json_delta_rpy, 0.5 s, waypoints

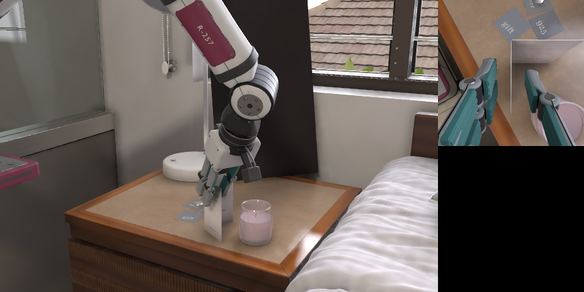R 632 -375 100, 26 46 -85, 87 -49 0, 30. Camera -110 -819 434, 83 49 -27, 50 -86 0

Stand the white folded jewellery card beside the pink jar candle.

{"arm": {"position": {"x": -14.1, "y": 0.1, "z": 89.7}, "rotation": {"roll": -0.1, "pitch": 0.1, "yaw": -0.1}, "grip": 0.34}}
